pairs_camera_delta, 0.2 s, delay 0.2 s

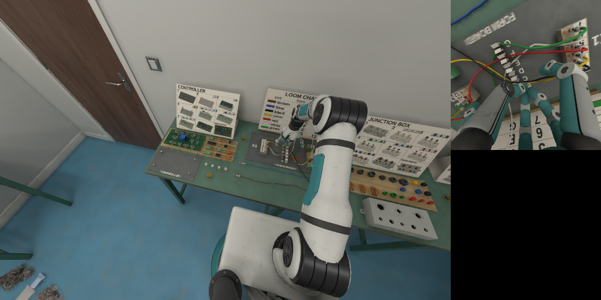R 377 -43 1023, 0 55 83, 4 -83 55, 2, tips 0 -8 146, 47 -15 146, 7 7 147, -7 7 147, -97 -32 140. Base. Camera 1760, 0 -55 -83

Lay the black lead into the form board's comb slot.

position x=+0 y=+12 z=+18 rotation rx=+0.2 ry=+0.2 rz=+0.3 grip=-2 thumb thumb_x=+0 thumb_y=-1 thumb_z=+0 index index_x=+0 index_y=+0 index_z=+0 middle middle_x=-3 middle_y=-1 middle_z=-1 ring ring_x=+2 ring_y=+0 ring_z=+0 little little_x=+0 little_y=+0 little_z=+0 | base forward=+0 left=+0 turn_left=+0.0
